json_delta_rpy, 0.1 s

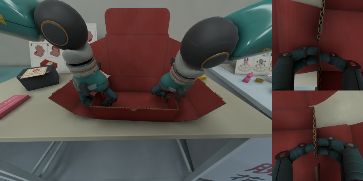R 480 -117 22, 53 -2 -85, -4 -100 0, 0, tips 0 -10 129, 12 5 129, -12 5 131. L 436 122 14, 20 -1 -98, -4 -100 0, 0, tips 0 10 128, 12 -5 131, -12 -5 129. Base. Head 0 35. Camera 195 0 245, 82 0 -57, 0 -100 0

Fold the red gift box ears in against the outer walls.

{"left": {"position": {"x": 0.3, "y": -0.1, "z": -0.5}, "rotation": {"roll": 0.0, "pitch": -0.2, "yaw": 0.0}}}
